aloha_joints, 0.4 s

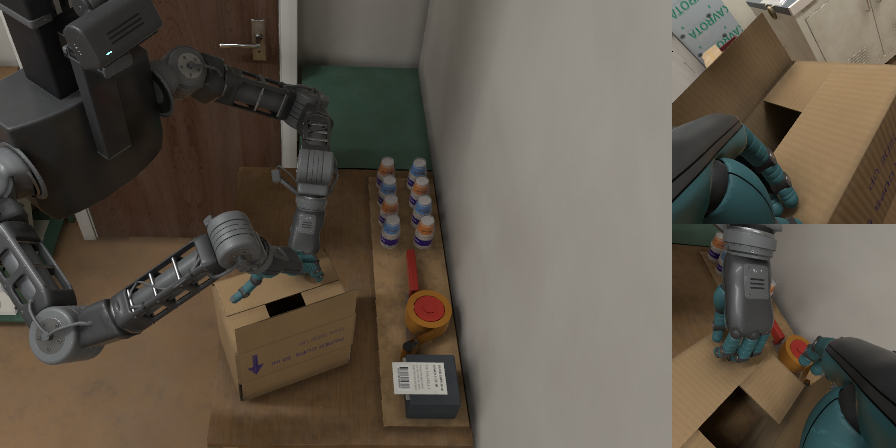R joints 71 17 -48 88 73 -96 -12, 544 -8 342, -4 -13 -99, 32 94 -14, 96, tips 16 -36 106, 21 130 107, 4 130 108, -13 131 104. L joints 46 48 -42 116 73 -76 -6, 486 137 228, -2 1 -100, -52 85 2, 9, tips 15 -34 124, 20 -58 125, 4 -58 125, -12 -61 122. Torso joints 427. Base. Camera 1058 -552 1398, -37 54 -76, 79 61 5
[0.803, 0.838, -0.741, 2.031, 1.278, -1.333, -0.098, 0.09, 0.015, -0.034, 0.124, 0.020, -0.058, 0.125, 0.004, -0.058, 0.125, -0.012, -0.061, 0.122, 1.233, 0.293, -0.830, 1.541, 1.271, -1.667, -0.208, 1.00, 0.016, -0.036, 0.106, 0.021, 0.130, 0.107, 0.004, 0.130, 0.108, -0.013, 0.131, 0.104, 0.427, 0.000, 0.000, 0.000]

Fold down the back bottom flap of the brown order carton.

[0.796, 0.841, -0.746, 2.031, 1.271, -1.333, -0.098, 0.15, 0.015, -0.034, 0.125, 0.021, -0.063, 0.126, 0.003, -0.062, 0.127, -0.012, -0.061, 0.122, 1.285, 0.286, -0.818, 1.489, 1.314, -1.733, -0.258, 1.00, 0.015, -0.037, 0.107, 0.021, 0.129, 0.107, 0.004, 0.130, 0.108, -0.013, 0.131, 0.105, 0.426, 0.000, 0.000, 0.000]
